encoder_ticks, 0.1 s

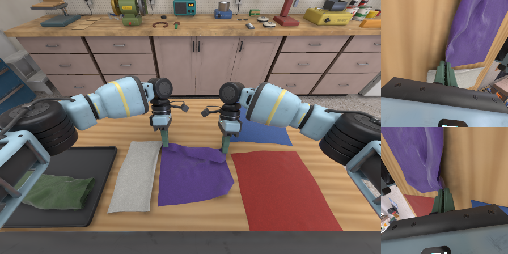R joints 96 24 -84 75 101 -102 -37, 471 -129 887, -48 5 -87, 88 1 -48, 3. L joints 101 15 -92 63 106 -98 -42, 498 95 886, -48 -5 -88, -88 2 48, 3. Torso joints 446. Base. Head 0 49. Camera 170 0 1356, 66 0 -75, 0 -100 0
3144,2317,1089,2901,3195,893,1628,3,3200,2223,1002,2763,3257,929,1566,3,446,0,0,2048,2047,2602

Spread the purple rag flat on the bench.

3143,2312,1088,2890,3192,895,1621,5,3198,2215,1002,2744,3253,929,1555,6,446,0,0,2048,2048,2601
